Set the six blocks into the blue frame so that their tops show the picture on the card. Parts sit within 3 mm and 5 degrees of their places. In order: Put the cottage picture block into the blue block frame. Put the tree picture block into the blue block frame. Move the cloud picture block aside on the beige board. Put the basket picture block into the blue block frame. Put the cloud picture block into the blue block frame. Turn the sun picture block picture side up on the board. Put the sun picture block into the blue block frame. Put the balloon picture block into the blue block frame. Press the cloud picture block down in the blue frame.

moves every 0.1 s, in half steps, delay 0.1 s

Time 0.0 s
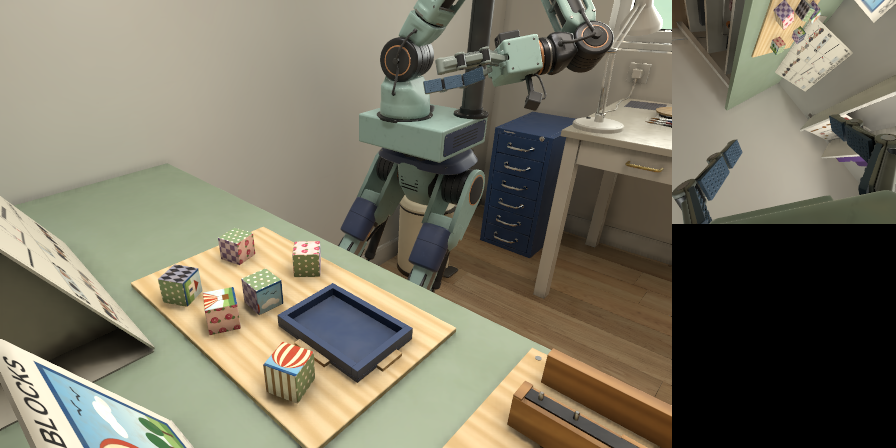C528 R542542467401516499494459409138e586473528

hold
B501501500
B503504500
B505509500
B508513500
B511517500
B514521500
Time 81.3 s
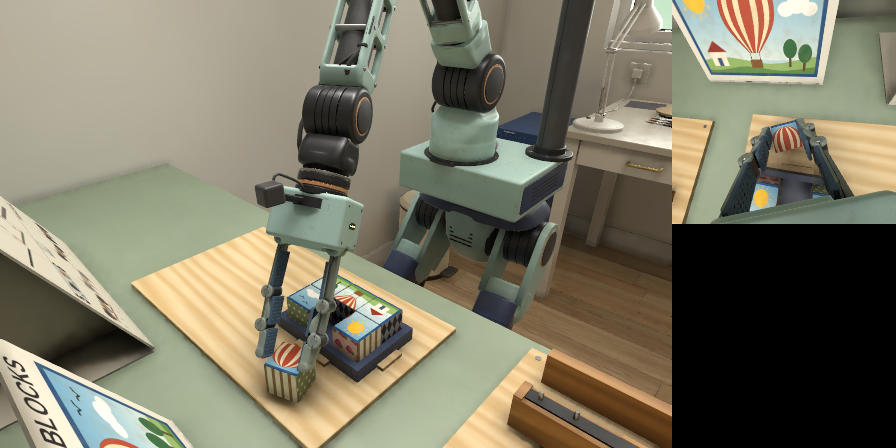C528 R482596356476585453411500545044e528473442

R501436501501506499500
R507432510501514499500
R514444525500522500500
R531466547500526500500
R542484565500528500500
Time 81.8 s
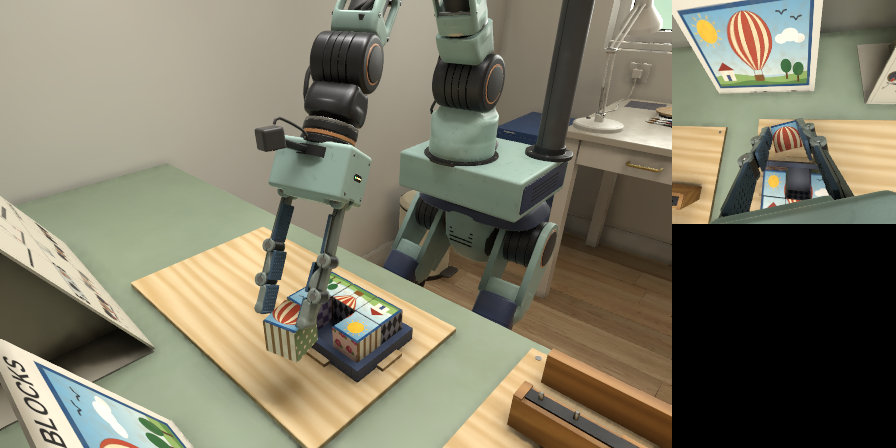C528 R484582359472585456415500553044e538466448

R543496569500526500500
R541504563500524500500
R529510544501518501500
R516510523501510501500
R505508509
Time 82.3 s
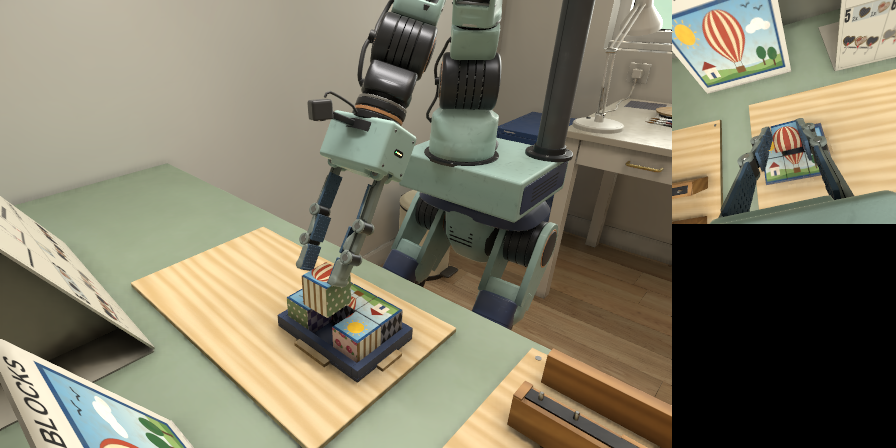C528 R494581375462585462430500572044e557461453

hold
hold
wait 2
R500502500
R499506499
R497510497500502500500
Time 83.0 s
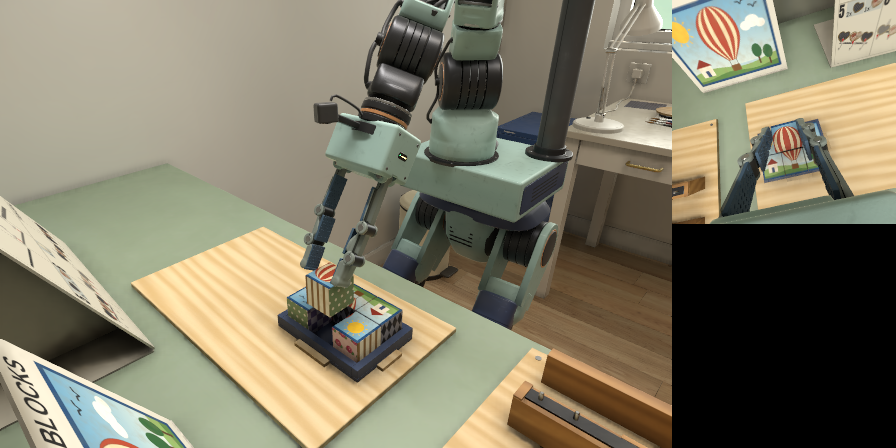C528 R495582376462585463431500572044e557461453

R497510497
R500510500
R500510500
R500512500
R500512500
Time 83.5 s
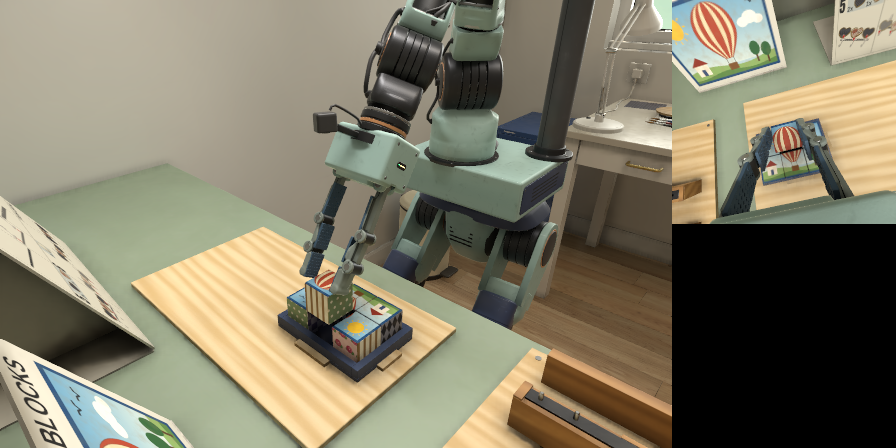C528 R494585375461585463431500573044e558462450

R500512500
R501510501
R501510501
R501510501
R501512501
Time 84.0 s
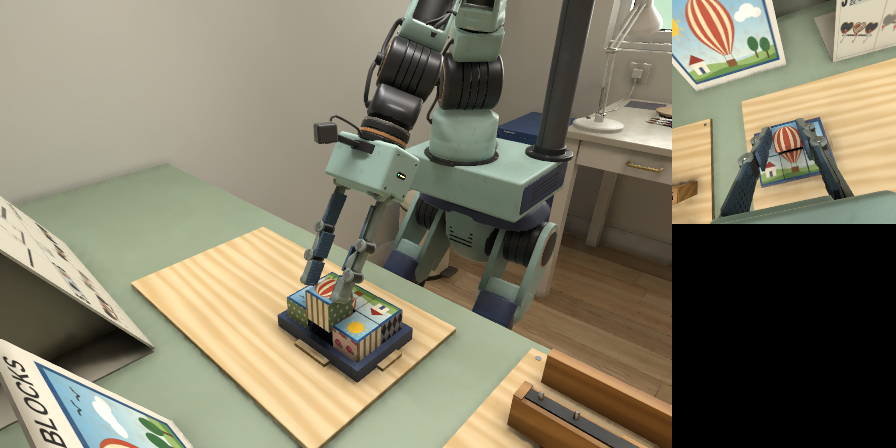C528 R494588376461585463431500573044e558463447

R503512503
R503510503
R501510501
R501510501
R500510500
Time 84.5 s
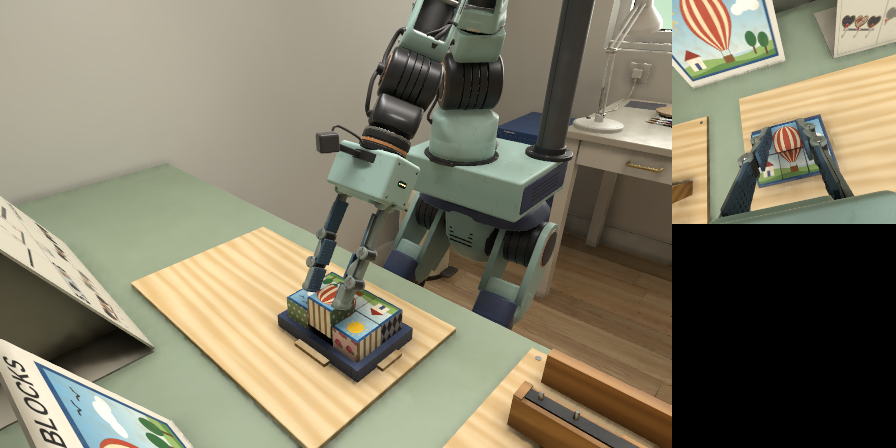C528 R495591376461585463431500573044e558464444

R500510500
R500512500
R500512500
R500510500
R500508500
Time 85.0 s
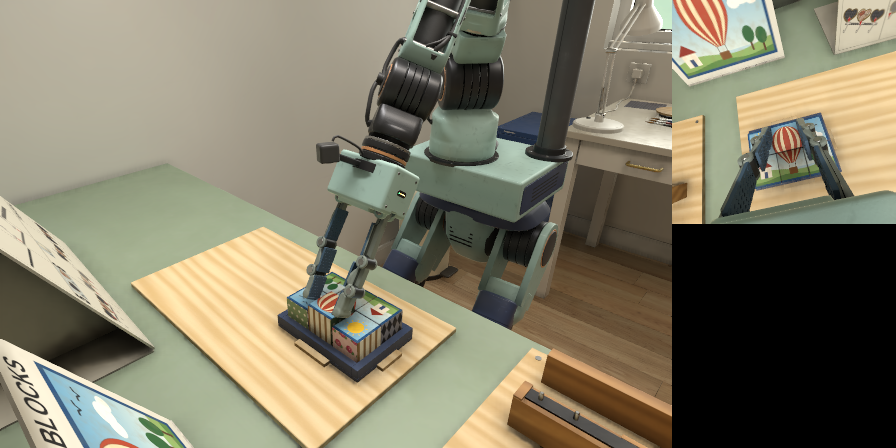C528 R495594376461585463431500573044e559465441

hold
hold
hold
R500502500500500500511
hold
hold
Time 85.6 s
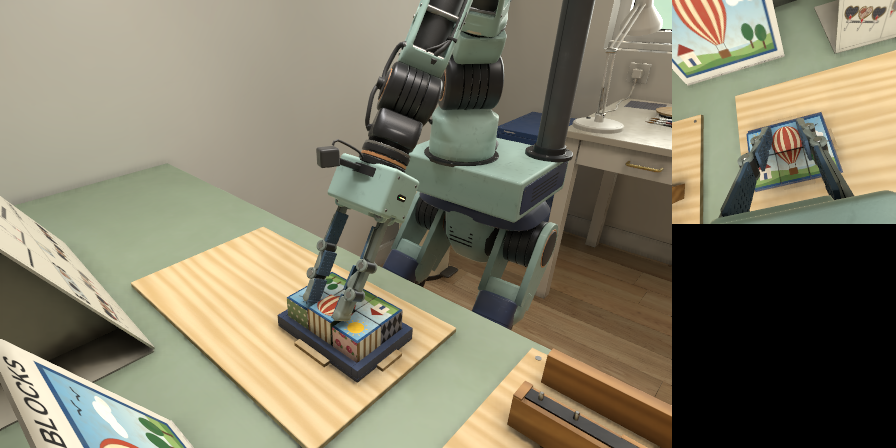C528 R495595376461585463431500573045e559466440

hold
R499498501
R500490500
R500474500
R503456503
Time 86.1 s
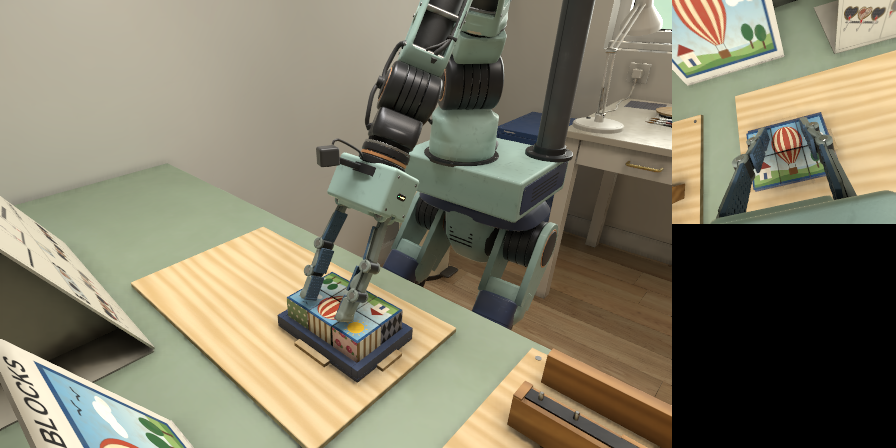C528 R495594376461585463431500573055e559466441

R509440510500500500511
R519430524
R526426538500500500521
R530432543
R529440541503500500505
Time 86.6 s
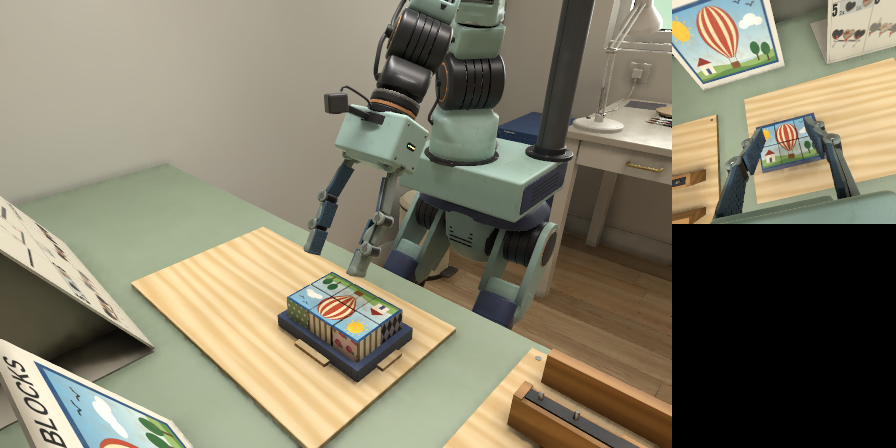C528 R498578381461584463431500573075e560459461

R520460531503500500500
R512476516
R507490507
hold
hold
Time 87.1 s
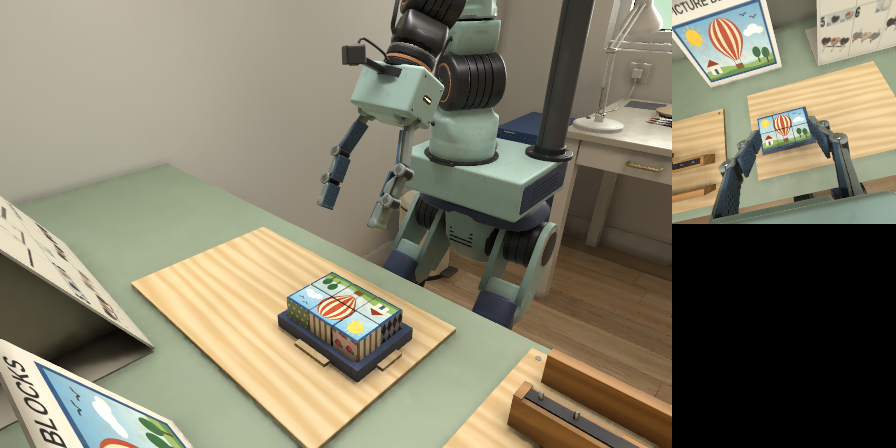C528 R503568388461585464431500573080e558457479

hold
hold
hold
hold
hold
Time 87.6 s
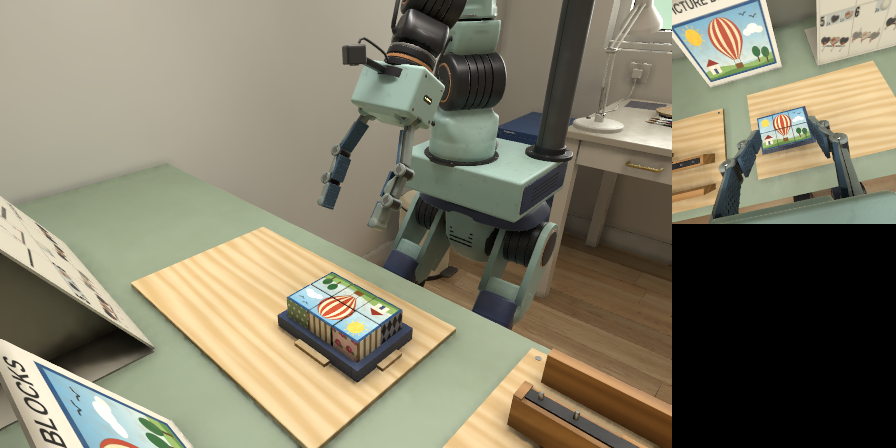C528 R503568388461585464431499573080e558457479

hold
hold
hold
hold
hold
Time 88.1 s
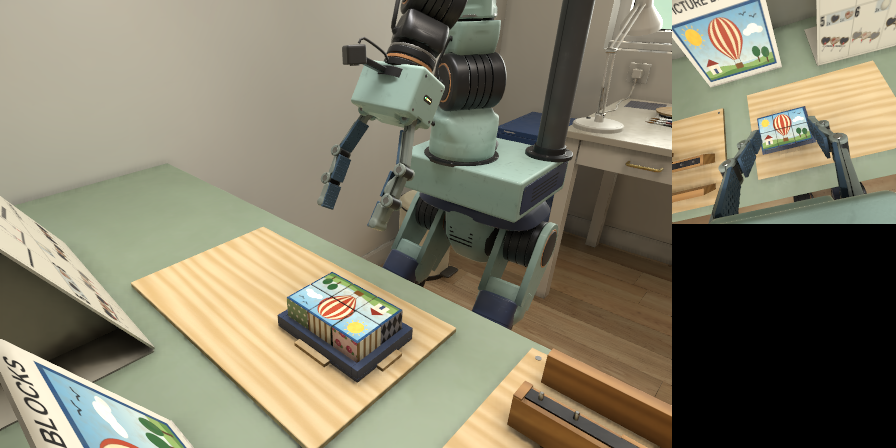C528 R503568388461585464431499573080e558457479

done
